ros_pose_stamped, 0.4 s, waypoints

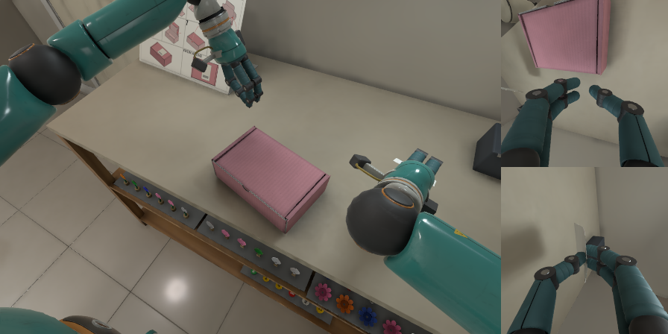R 608 -281 928, 82 -24 -51, 49 -14 86, 0, tips 0 -5 145, 12 8 146, -12 8 147. L 652 84 931, -5 -42 -91, 34 85 -41, 13, tips 0 16 146, 12 -14 146, -12 -14 147. Base. Camera 248 -167 1320, 49 31 -81, 49 -87 -4
right_pose: {position: {x: 0.6076, y: -0.2813, z: 0.9278}, orientation: {x: 0.695, y: 0.523, z: 0.295, w: 0.395}}
right_gripper: {position: 0.0000}
right_thumb: {thumb_x: 0.0000, thumb_y: -0.0049, thumb_z: 0.1451}
right_index: {index_x: 0.0115, index_y: 0.0079, index_z: 0.1465}
right_middle: {middle_x: -0.0115, middle_y: 0.0078, middle_z: 0.1467}
left_pose: {position: {x: 0.6523, y: 0.0840, z: 0.9306}, orientation: {x: 0.172, y: 0.961, z: -0.216, w: 0.014}}
left_gripper: {position: 0.0128}
left_thumb: {thumb_x: 0.0000, thumb_y: 0.0155, thumb_z: 0.1456}
left_index: {index_x: 0.0115, index_y: -0.0144, index_z: 0.1463}
left_middle: {middle_x: -0.0115, middle_y: -0.0144, middle_z: 0.1468}
base: {forward: 0.0000, left: 0.0000, turn_left: 0.000}

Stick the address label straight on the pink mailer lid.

right_pose: {position: {x: 0.5571, y: -0.1287, z: 0.9189}, orientation: {x: 0.652, y: 0.494, z: 0.348, w: 0.459}}
right_thumb: {thumb_x: 0.0000, thumb_y: 0.0048, thumb_z: 0.1403}
right_index: {index_x: 0.0115, index_y: 0.0006, index_z: 0.1434}
right_middle: {middle_x: -0.0115, middle_y: -0.0005, middle_z: 0.1434}
left_pose: {position: {x: 0.6522, y: 0.0842, z: 0.9315}, orientation: {x: 0.172, y: 0.961, z: -0.217, w: 0.015}}
left_gripper: {position: 0.0131}
left_thumb: {thumb_x: 0.0000, thumb_y: 0.0154, thumb_z: 0.1456}
left_index: {index_x: 0.0115, index_y: -0.0147, index_z: 0.1465}
left_middle: {middle_x: -0.0115, middle_y: -0.0156, middle_z: 0.1465}
